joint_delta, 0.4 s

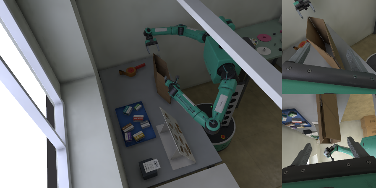R joints 55 62 -44 82 131 -96 96, 568 -364 320, -19 83 -53, -97 -25 -6, 91. L joints 61 56 -63 120 124 -45 96, 481 72 340, -5 -93 -36, -83 24 -51, 93. Torso joints 687. Base. Camera 737 1328 1635, 0 -66 -75, -99 9 -8

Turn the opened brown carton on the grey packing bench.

R586511466610395498582486 L634384505419463293331485 B500500500
